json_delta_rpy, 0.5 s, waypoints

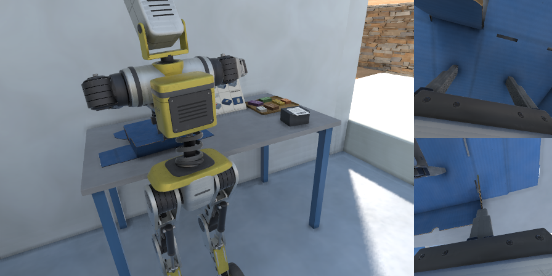R 328 -142 98, -1 0 -100, -2 -100 0, 0. L 486 -60 15, 0 0 -100, -100 2 0, 100. Base. Camera -783 276 575, 82 -39 -42, -46 -88 -8

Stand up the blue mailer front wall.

{"right": {"position": {"x": -35.9, "y": 36.5, "z": -0.6}, "rotation": {"roll": -3.0, "pitch": -2.1, "yaw": 30.0}, "grip": 0.33}, "left": {"position": {"x": -1.4, "y": 0.5, "z": -11.7}, "rotation": {"roll": 0.1, "pitch": 0.2, "yaw": 0.0}}, "base": {"forward": -0.1, "left": 0.0, "turn_left": 0.0}}
